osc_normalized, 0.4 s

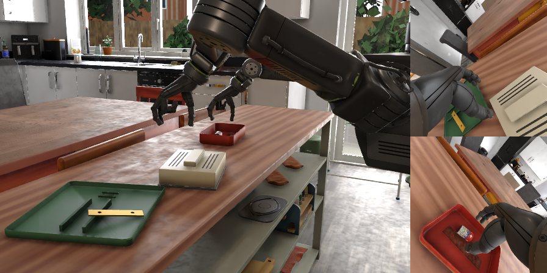R 695 -161 83, 1 0 -100, 88 48 1, 56, tips 13 5 105, 20 74 105, 5 74 105, -8 34 55, -18 33 50. L 512 261 158, 1 -1 -100, -87 -49 0, 62, tips 12 -2 104, 20 -77 106, 5 -77 105, -8 -34 55, -18 -33 50. Camera -144 932 346, 62 -75 -23, -76 -64 1

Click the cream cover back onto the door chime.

[-0.147, -0.028, 0.279, 0.000, 0.000, 0.000, -0.42, 0.000, 0.000, 0.000, 0.000, 0.000, 0.000, 0.000, 0.000, 0.000, 0.000, 0.000, 0.000, 0.000, 0.000, 0.000, 0.000, 0.000, 0.000, 0.000, 0.000, 0.000, -0.55, 0.000, 0.000, 0.000, 0.000, 0.000, 0.000, 0.000, 0.000, 0.000, 0.000, 0.000, 0.000, 0.000, 0.000, 0.000]
